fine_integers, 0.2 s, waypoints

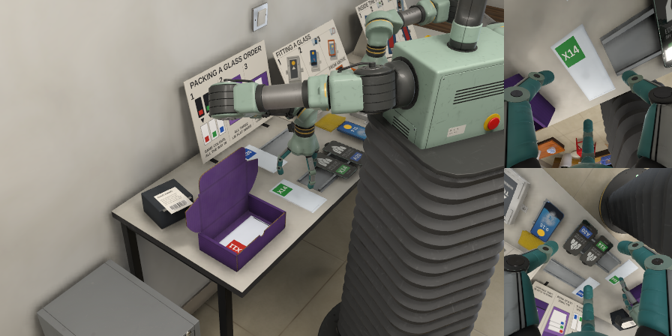R 407 -30 258, 0 -1 -100, -66 75 0, 99, tips 0 -58 146, 50 29 146, -50 29 147. L 303 255 99, 0 0 -100, 49 -87 0, 112, tips 0 64 147, 55 -32 147, -55 -32 147. Base. Camera -915 900 1134, 75 -29 -60, -37 -93 0
40699,-2966,25840,11035,-29397,92,9943,0,-5758,14646,4972,2856,14645,-5033,2927,14657,30299,25548,9899,-30342,-7974,38,11191,0,6417,14655,5528,-3180,14676,-5544,-3183,14665,0,0,0

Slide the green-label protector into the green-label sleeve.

39731,77,19731,12581,-28813,-2,9982,0,-5777,14645,4977,2865,14643,-5067,2939,14655,31222,26517,8587,-30363,-7978,12,11250,0,6382,14652,5529,-3174,14667,-5538,-3176,14658,3,2,1
